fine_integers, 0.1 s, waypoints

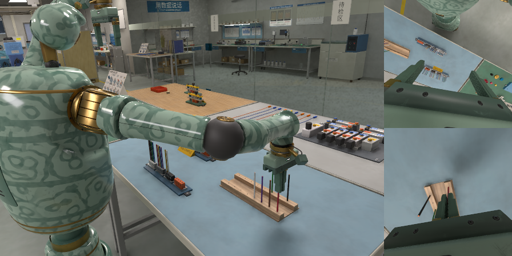R 455 -546 915, -1 -1 -100, -97 23 0, 4. L 333 103 1369, 0 0 -100, 0 100 0, 110. Base. Camera -286 -863 1405, 70 63 -34, 66 -75 -6
45487,-54627,91464,19388,-24559,107,366,33272,10318,136867,-18,31391,-40,11000,0,0,0

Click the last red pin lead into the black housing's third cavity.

45478,-54625,98504,19400,-24616,136,0,33302,10382,136854,-17,31426,-5,11000,42,64,-10
